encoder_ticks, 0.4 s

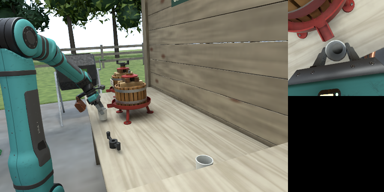R joints -46 -1 120 -29 60 -85, 515 336 65, 35 -24 -91, -57 -82 0, 57. Camera 2 -716 457, 61 75 -26, 77 -64 -5
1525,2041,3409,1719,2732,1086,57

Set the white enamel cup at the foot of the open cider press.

1554,2058,3404,1713,2709,1067,47
